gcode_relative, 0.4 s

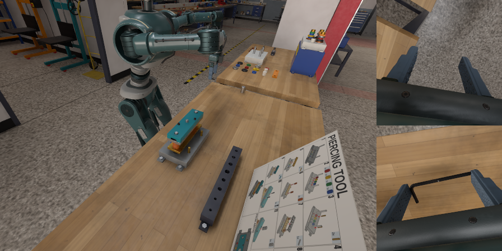R 379 82 145, 0 1 -100, 17 99 1, 93. L 338 347 205, 0 1 -100, -100 -1 0, 65. Base. Camera 429 -974 549, -13 78 -61, 98 21 6

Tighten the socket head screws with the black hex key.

T1 G91 G1 X-0.4 Y-1.6 Z-31.4 A0.0 B0.0 C0.0 S83.8
T2 G91 G1 X0.0 Y0.0 Z0.0 A0.0 B0.0 C0.0 S64.6
